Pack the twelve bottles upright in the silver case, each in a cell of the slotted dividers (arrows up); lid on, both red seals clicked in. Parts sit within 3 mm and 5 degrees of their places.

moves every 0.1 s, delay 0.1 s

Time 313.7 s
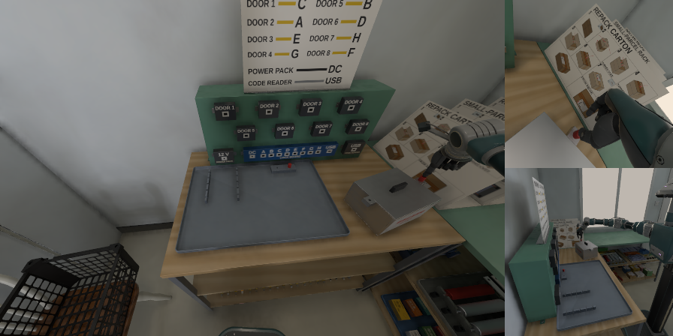C543 R658607360500600500581500558014t515527624i515569625m506543574r490540566l478539560e618560264

R501514499
R501510499t500497501
R501504499
R500498499
R499493499
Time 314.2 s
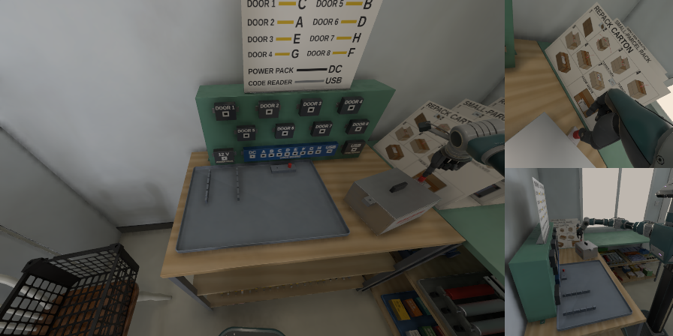C543 R658606360499600499581501558016t515525624i515569625m506543574r490540566l478539560e617560264

R498491498
R497492497
Rt500501500
hold
hold
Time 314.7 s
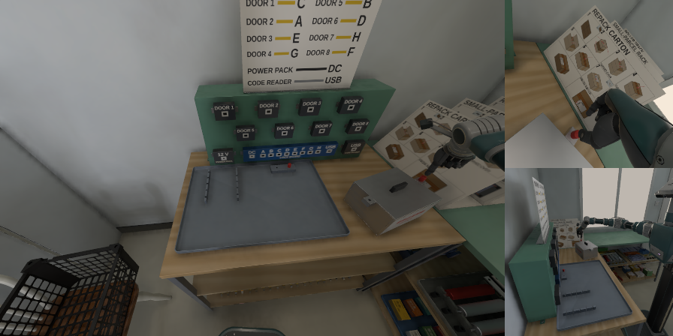C543 R658604359500600500581500558016t515525625i515569625m506543574r490540566l478539560e617559263

R498492499501500500500
R497486500501500501500t500499500i500501500
R490488502501501501500e499495503
R480493505502501501500e499497502
R468497510503501501500e499499504
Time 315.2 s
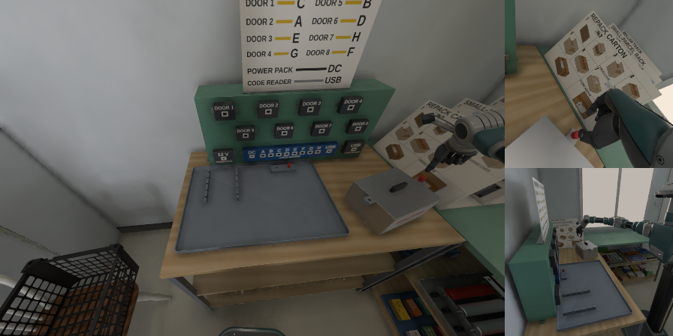C543 R654600361499600502582500557018t515524625i515570625m506543574r490540566l478539560e617557262

R458499513503501502500
R451499515503501503500
R449499516503502503500
R449500516503502502500
R448500517503501502500
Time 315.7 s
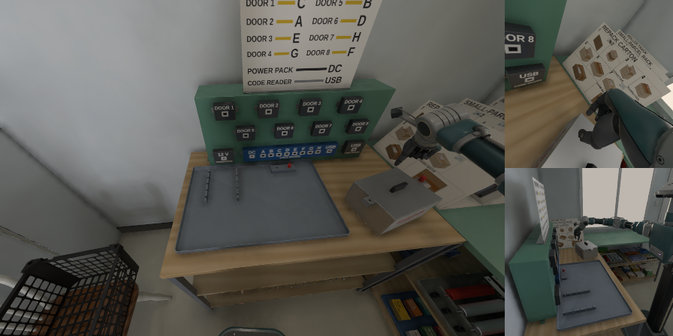C543 R629600369495600508583500555018t515524625i515570625m506543574r490540566l478539560e615558267

R448499517504501503500e491499518
R449499516504502503500
R449499516504502502500
R448500516503501502500
R448500517503501502500
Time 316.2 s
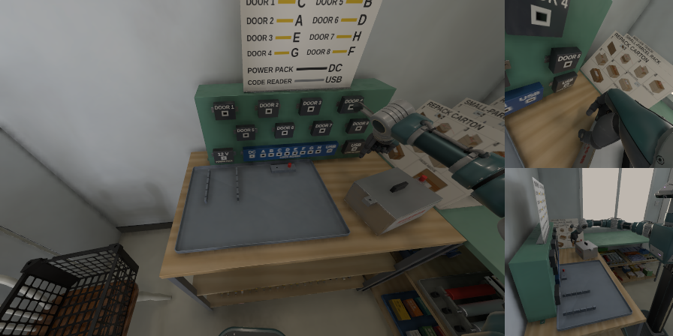C543 R604600378491599515585500553018t515524625i515570625m506543574r490540566l478539560e611558275

R448501517504502502500e481500525
R449503516504502502500
R449503516504501502500
R449507515504501503500
R450510516505502503500
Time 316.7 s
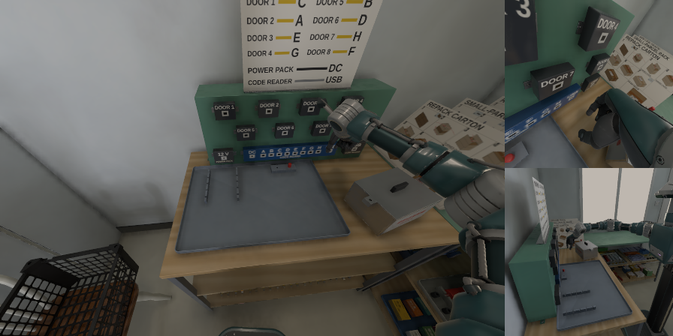C543 R576601388488597521586500550018t515524625i515570625m506543574r490540566l478539560e601559289

R451514515505502503500
R452517515505502502500e471508522
R455525513505502502500
R459530512505502503500
R470536508505502502500
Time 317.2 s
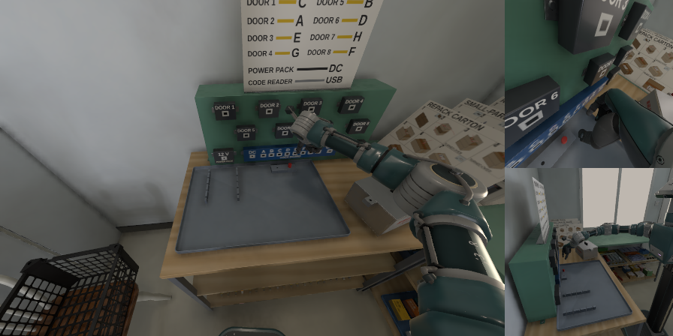C543 R549614397483594531588500547018t515524625i515570625m506543574r490540566l478539560e583567302

R481536505505502502500
R490529501
R496518500502500501500
R498509499
R499503499501500500500
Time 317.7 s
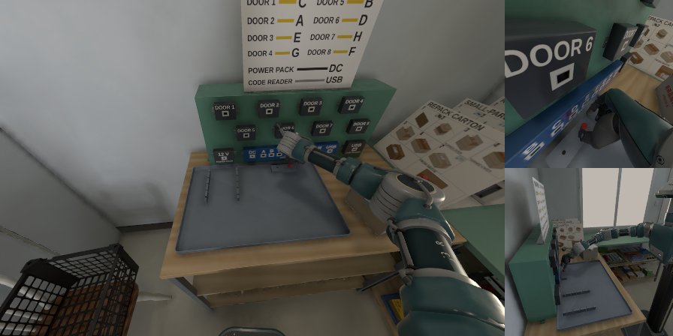C543 R543627399482591536589500545018t515524625i515570625m506543574r490540566l478539560e579575303

R499501499
hold
hold
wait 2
R499507498e498500501
R499514497t500504500i500497500
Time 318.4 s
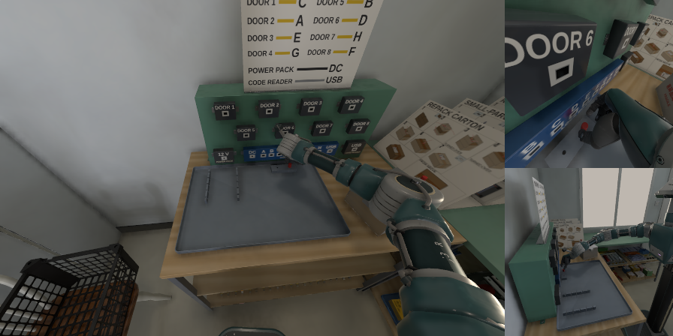C543 R543628399482591536589500545018t515524625i515570625m506543574r490540566l478539560e579575303

R499517498t500507500i500495500
R499516498i500495500
R499509499t500506500i500495500
Rt500505500i500495500
Rt499505500i500495500
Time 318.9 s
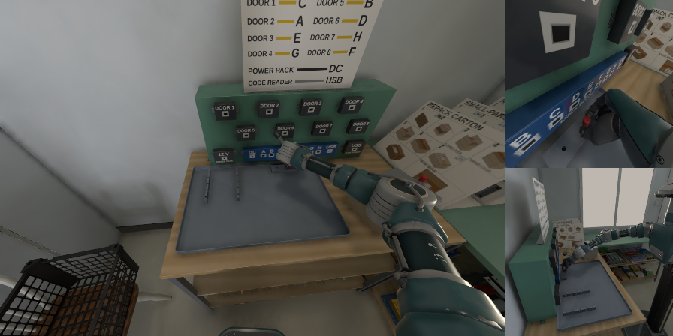C543 R543635399481591537589500545007t516531625i515564626m506543574r490540566l478539560e578578303

Rt499506499i500494500
Rt499507499i500499499
Rt500506498i501494498
Rt500511496i502489496m500500497r500501498l501501498
Rt501515495i503484495r500500497
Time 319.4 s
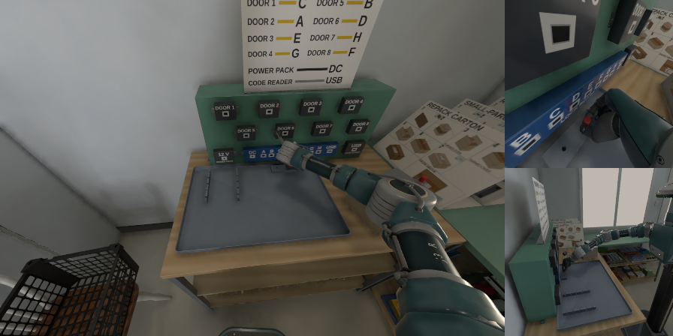C543 R543635399481591537589500545003t516534625i515561626m506544574r490540566l478539559e578578303

Rm500500497r500500497l501500497
Rm500500497r500500497l500500498
Rm500500497r500500497l500500498
Rm500500497r500500497l500500498
hold
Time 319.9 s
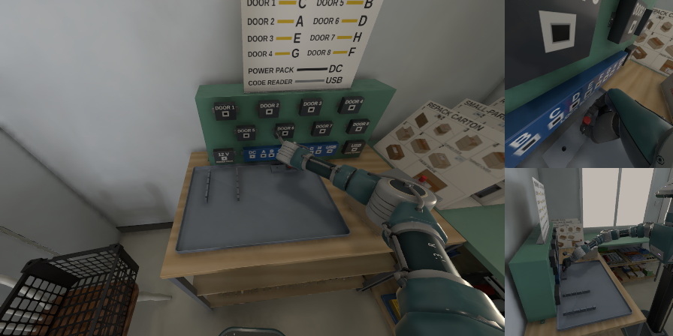C543 R543635399481591537589500545002t516535625i516560626m506544569r490540561l479540555e578578303

Rt501515495m500500497r500501497l500501498
hold
R500499499m500500497r500501498l500501498
R500492499
R500482499t500513496i501488496m500501498r499501498l500501498
R499471499t500508497i500492497m500501498
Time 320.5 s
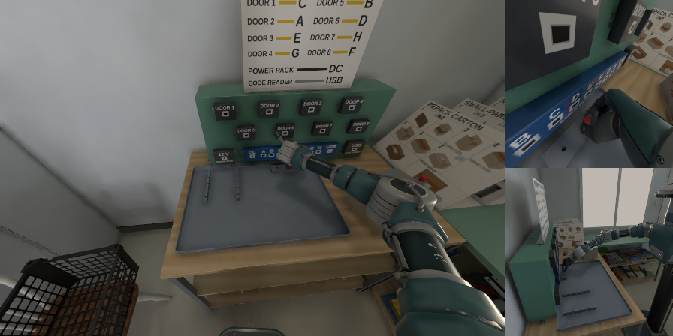C543 R543634399481591536589500545002t516535625i516560626m506544565r490541557l478541552e578578302

R499464499t500507498i500493498m500501499r500501499e504483502
R499457499500498500500t501507498m500500501r500501501l501500501e506480501
R501454496e508478500
R507458488500498500500
R515465479500498500500
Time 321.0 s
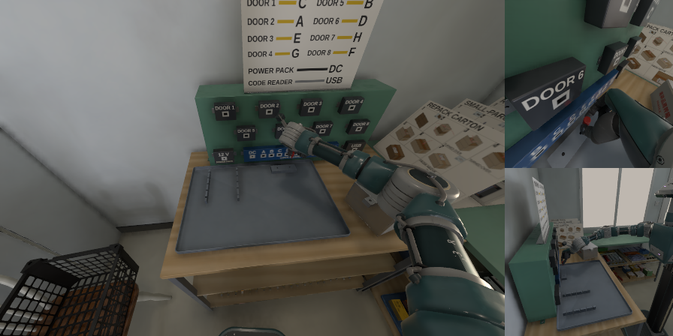C543 R544612398481591536588500547003t516534625i515561626m506545564r490542557l479542552e584566301

R524473470500497500500t501508498m500500501
R529480463t501509497i501490497
R531487459499498500500t501511497i502489497m500500499r500500499l500500499
R531492457499497500500t501512496i502487496e538495461
R532496457t501513496i502486495e536494458
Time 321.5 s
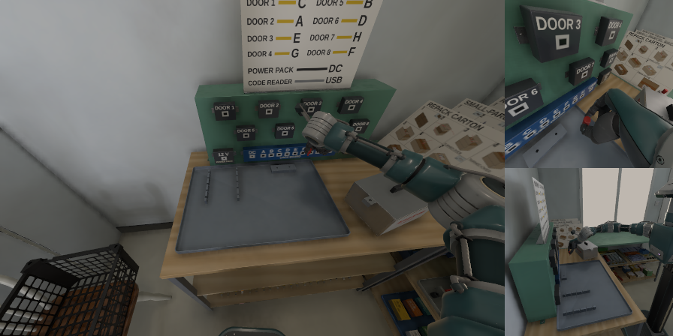C543 R558601380480591535586500551003t516535624i516561626m507545564r490542557l479542552e604563285

R533498457500498500500t502515495i503485494r500501499e533495455
R533499457500498500500i503485495
R532499457499498500500i502486495
R532499457499498500500m500501499
R532500457500498500500t501512496i501488496
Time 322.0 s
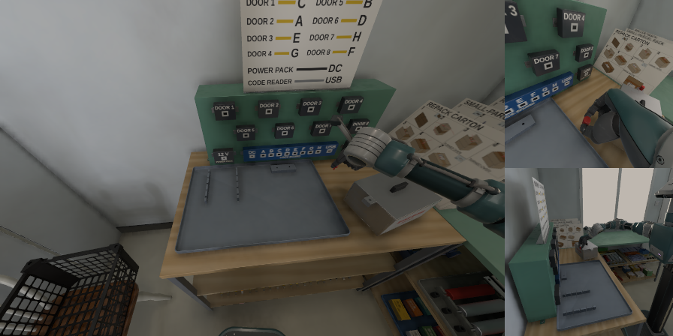C543 R577600357478591535584500554002t516535624i516560625m507545563r490543556l478542551e619560258

R533500457500498500500t501508498i501492498
R532499457499498500500t501507498i501493498m500499501r500500501
R530500460499498500500l500500501
R526501465500498500500t501507498m500499502r500499501
R517505476500498500500
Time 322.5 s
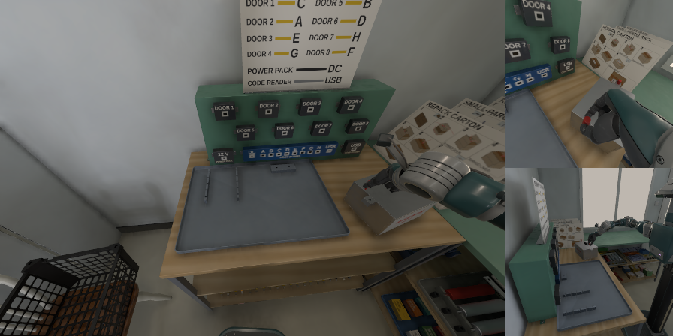C543 R594600335477591534582500557003t516535624i515561626m507544564r490543557l478542552e624556228

R509507487
R504506495
R501503498
hold
hold
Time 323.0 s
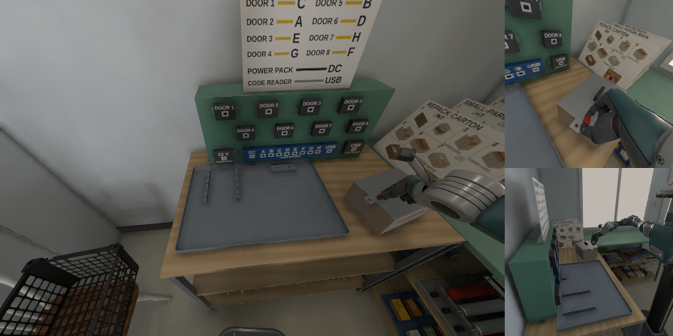C543 R598603330476591533581500558003t516535624i515561626m507544565r490542557l478542552e624555223

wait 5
R498500500
R497501501
R496502502
R496502503
R496502504
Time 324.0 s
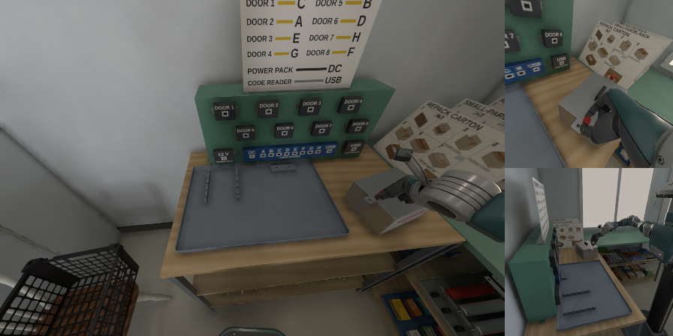C543 R597604331476591533582500558003t516535624i515561626m507544565r490542557l478542552e624555225

R496502503
R496502503
R496502503
R496503503
R497503501
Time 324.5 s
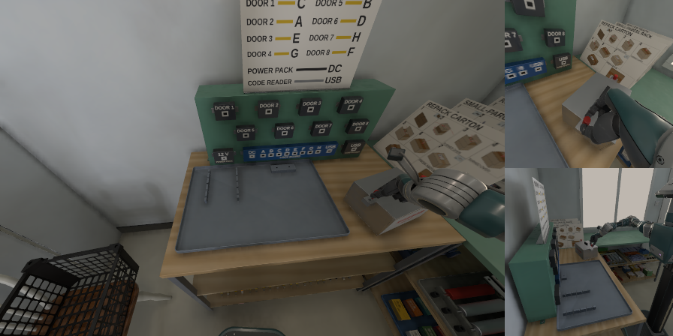C543 R596605333476591533581500558003t516535624i515561626m507544565r490542557l478542552e624556227

R498503500
R499502500
R499502499
R499502499
R499502499
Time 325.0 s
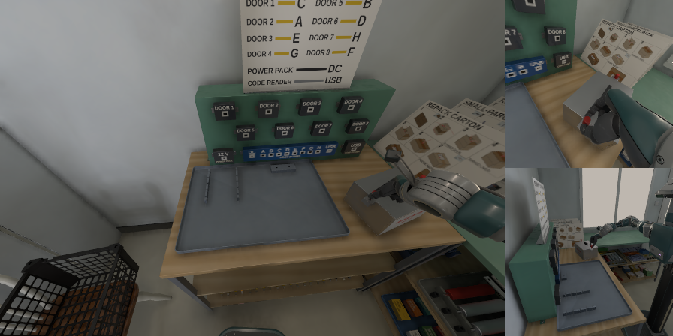C543 R595607333476591533581500558003t516535624i515561626m507544565r490542557l478542552e624556228

hold
R499501499
R499502499
R499502499
R499502499
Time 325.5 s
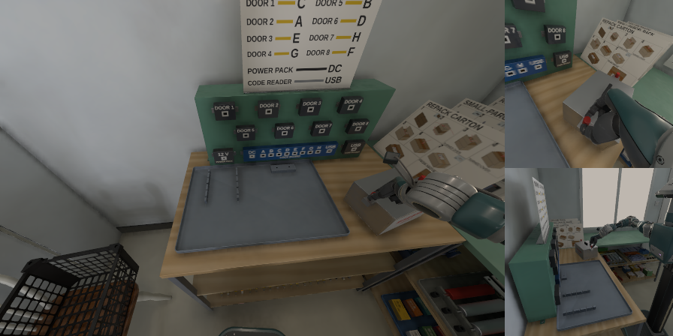C543 R596608334476591533581500558003t516535624i515561626m507544565r490542557l478542552e624557228

R499502499
R499502499
R499502499
R498502499
R498502499
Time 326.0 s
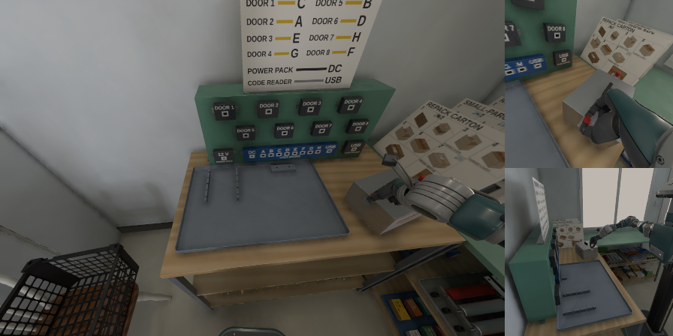C543 R596610334476591533582500558003t516535624i515561626m507544565r490542557l478542552e624557229

R499502499
R499501499t500506499r500500501l501499501
hold
hold
hold
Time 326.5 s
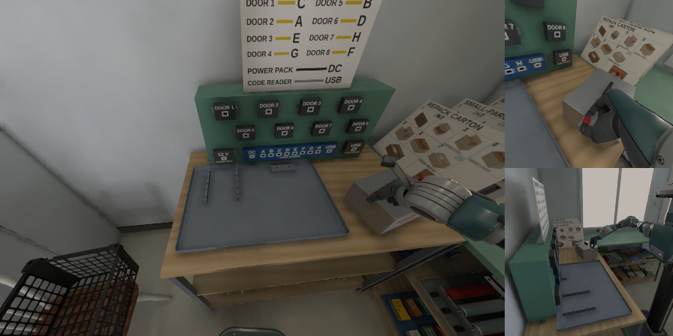C543 R596611334476591533582500558003t516534625i515561626m507544565r490542558l479541553e624557229

Rt500504499i501496499
Rt500501500i500499500
Rt500499500i500501500
Rt500498500i500501500
Rt500497500i500502500
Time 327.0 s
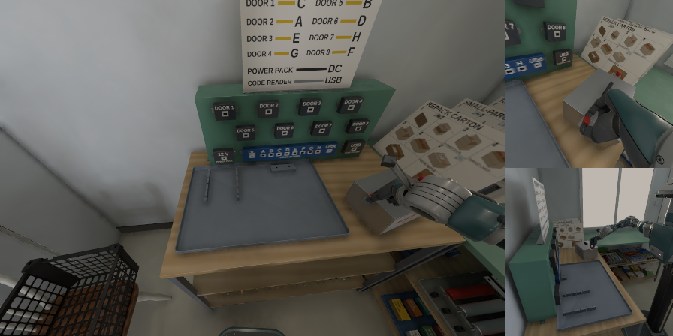C543 R595611334476591533581500558005t516533625i515562626m507544565r490542558l479541553e624557229

Rt500497500i499502500
Rt500492499i500507499m500500502r500500502l500500502
Rt500494499i500505499m500501504r500499505
Ri500503500m500500504
Rt499499500m500500504r500499504l500500502
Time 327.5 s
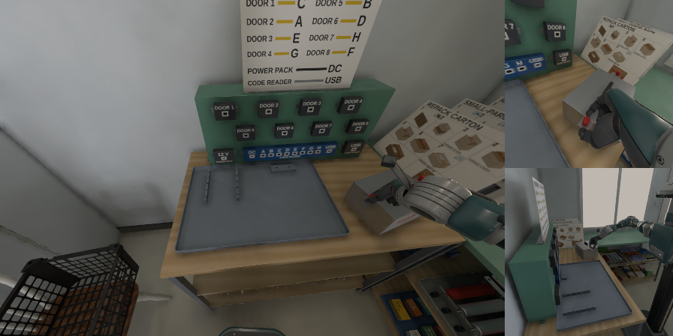C543 R595611334476591533581500558016t516525624i515569625m507545568r490541562l478541555e624557229

Rr500499503
Rm500500502
R499495499m499500502l500500502
R499487499m499500502r500500501
R499481499m500500502
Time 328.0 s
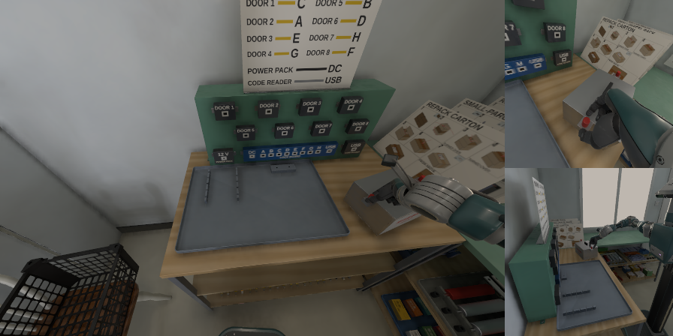C543 R595608333476591533581500558016t515525624i515569626m506544572r490540566l478541558e624556228

R499480500499500499500m500500502l501499502
R500485501497500498500
R501492503494500496500l500499501
R503498505490500493500m500500501
R504502506487500490500
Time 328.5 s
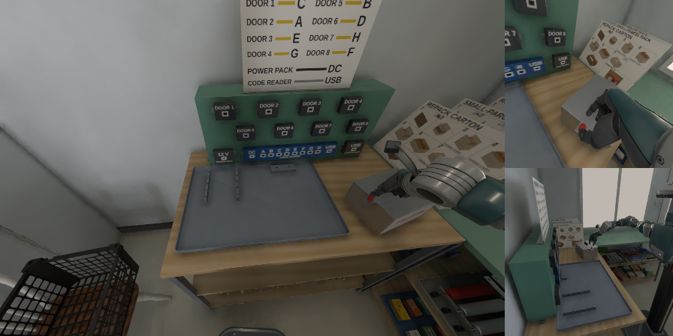C543 R597602335482595525581500558016t515525624i515569626m506544574r490540566l479539560e624557234

R504503506486500490500
R504503506486500490500e497502530
R504503505488500491500e496500526
R502504503491500493500
R501506501495500496500
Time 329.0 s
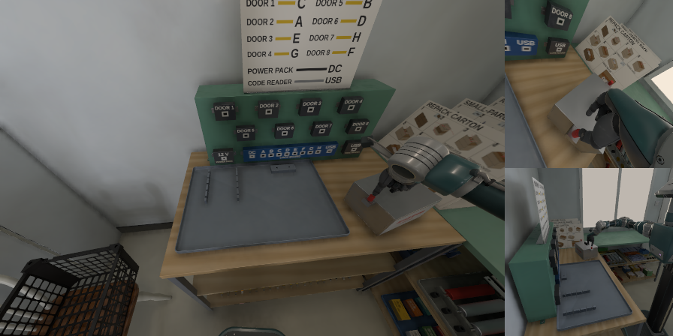C543 R600605337498600503581500558016t515525624i515569626m506544574r490540566l478539560e623558246

R500508500
R500509499
R499512499
R500514499499500499500
hold
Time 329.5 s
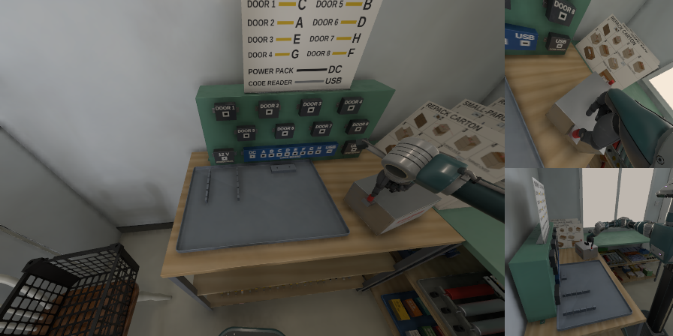C543 R601607338499600501581500558016t515526624i515569626m506544574r490540566l478539560e623559250

R500510499
R500504499
R500498499t500499501
R499493499
R498490499
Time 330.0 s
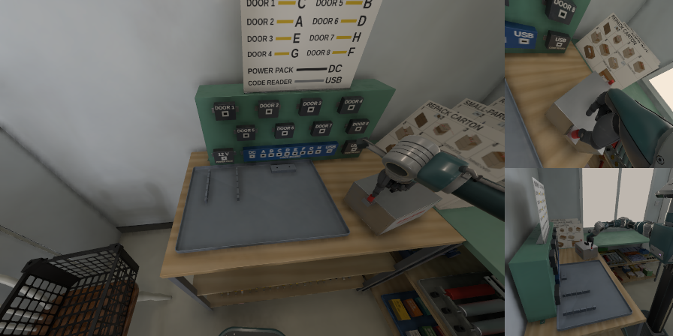C543 R601606337500600499581501558017t515525625i515569626m506544574r490540566l478539560e622559249

R497492498
hold
hold
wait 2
R499492499t500499500i500501500
R499484498t500493500i500507500
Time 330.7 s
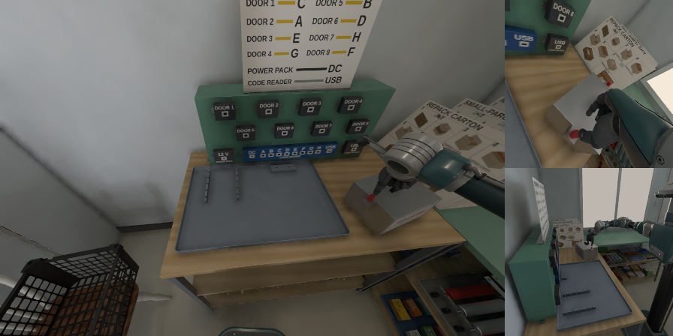C543 R601604337500600500581500558017t515525625i515569626m506544574r490540566l478539560e622559250

R499475493t500488500i500512500
R500471486t500486500i500513500
R501474475
R502481465
R503486462500500501500
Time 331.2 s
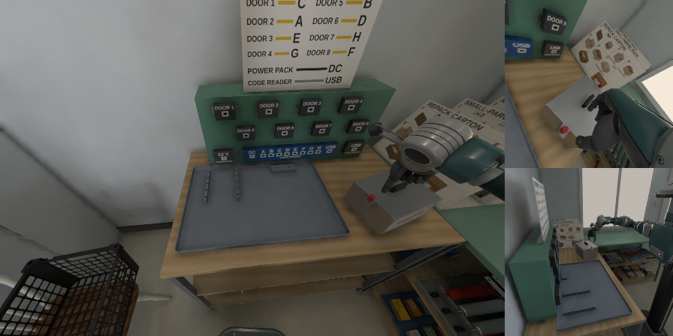C543 R601592331501600500581499558038t515511625i515583626m506544574r490540566l478539560e623557245

R502490465
R501493474
R500496483
R500498491
hold
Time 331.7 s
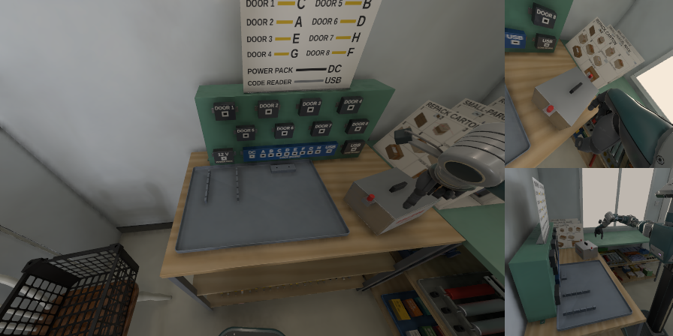C543 R603587315500600500581500558040t515509625i515584626m506544574r490540566l478539560e624555230

R499499499
hold
hold
hold
hold
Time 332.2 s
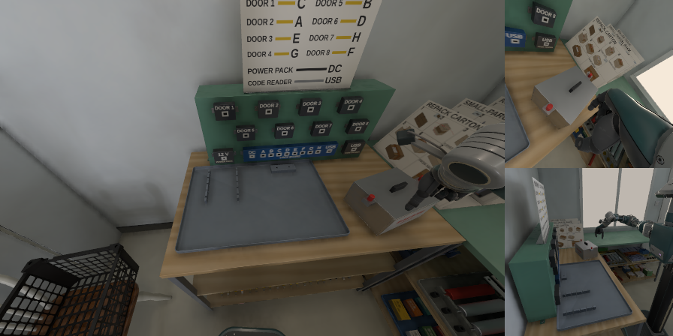C543 R603587315500600500581500558040t515509625i515584626m506544574r490540566l478539560e624555230

hold
hold
hold
hold
hold
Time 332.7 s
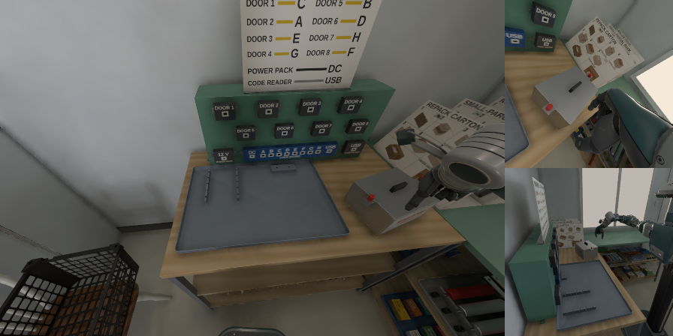C543 R603587315500600500581500558040t515509625i515584626m506544574r490540566l478539560e624555230

done
